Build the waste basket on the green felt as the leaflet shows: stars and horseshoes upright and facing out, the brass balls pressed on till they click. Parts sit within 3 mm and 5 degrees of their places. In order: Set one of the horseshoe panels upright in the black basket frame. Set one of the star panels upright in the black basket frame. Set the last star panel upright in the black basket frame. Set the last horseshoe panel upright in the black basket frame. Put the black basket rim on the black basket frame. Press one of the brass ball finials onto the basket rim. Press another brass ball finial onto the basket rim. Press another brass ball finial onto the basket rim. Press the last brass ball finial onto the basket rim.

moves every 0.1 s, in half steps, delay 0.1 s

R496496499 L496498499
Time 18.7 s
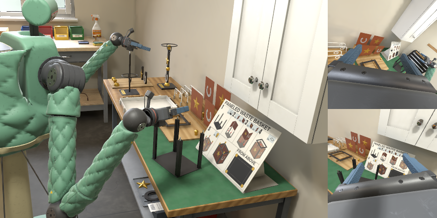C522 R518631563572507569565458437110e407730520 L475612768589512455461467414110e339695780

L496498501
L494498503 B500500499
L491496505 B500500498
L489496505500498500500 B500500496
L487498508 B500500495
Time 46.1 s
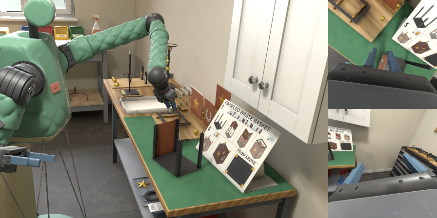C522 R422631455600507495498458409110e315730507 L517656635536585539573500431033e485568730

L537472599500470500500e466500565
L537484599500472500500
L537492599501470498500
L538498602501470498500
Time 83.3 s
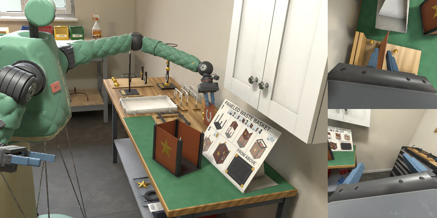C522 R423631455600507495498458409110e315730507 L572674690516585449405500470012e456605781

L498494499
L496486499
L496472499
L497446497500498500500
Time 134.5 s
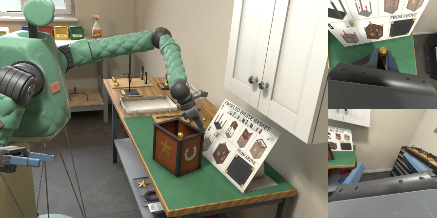C522 R422631455600507495498458409110e315730507 L550665592554584500501499400022e497585711

Le502504494
hold
hold
hold
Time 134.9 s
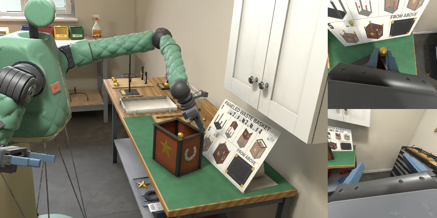C522 R423631455600507495498458409110e315730507 L550665592553585500501499400022e497586711

L498496501
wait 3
L498496501500500500515
hold
hold
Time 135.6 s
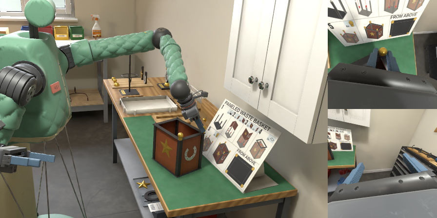C522 R423631455600507495498458409110e315730507 L550665592553585500501499400036e497585711

L499498504
hold
L499488504
L499474502
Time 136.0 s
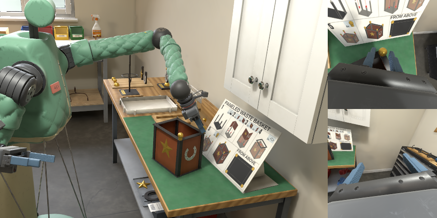C522 R423631455600507495498458409110e315730507 L550665592553585500501499400037e497585711

L499452504
L498434508
L496428522500498500500e488466515
L495432540e483470531
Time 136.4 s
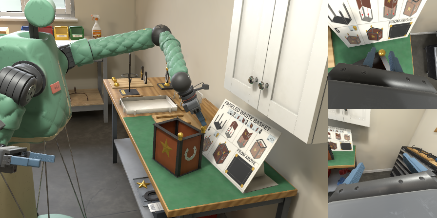C522 R423631455600507495498458409110e315730507 L550655593553585500501499400037e496582713

L492454566500496500500e478480550
L492476589500494500500e473490567
L491490601500492500500
L491494609499492502500
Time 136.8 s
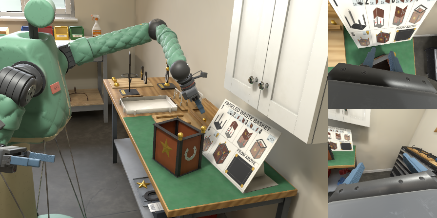C522 R422631455600507495498458409110e315730507 L549647607553585502504499400037e490576725

L491502609499492502500
L496506605500492500500e463510575
L507518597502492501500e468514564
L519530590502492501500e474526555
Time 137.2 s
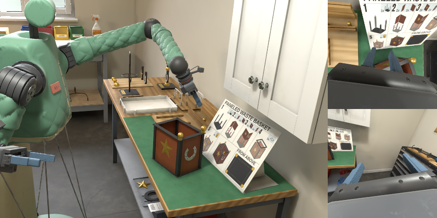C522 R422631455600507495498458409110e315730507 L548648630552585505510499401037e482578743

L531546583500492500500e482534543
L542556580500492500500e486538536
L547560577500492500500e491540526
L548562575501492498500e491538525
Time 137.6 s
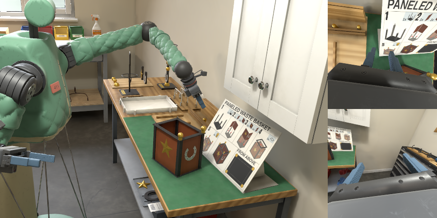C522 R423631455600507495498458409110e315730507 L556658647552585508516500401037e477584754

L546562575501492498500e492538523
L544560572500494500500e496538515
L546562575500494500500e496538513
L548560575501492498500e497536512
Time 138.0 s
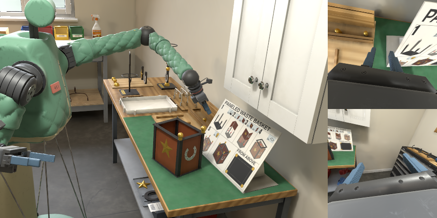C522 R423631455600507495498458409110e315730507 L567673663551585511521500402037e474591760

L546560573501492498500e500536506
L545560570500492500500e500538506
L543560570500494500500e504536501
L540558565500494500500e504532499
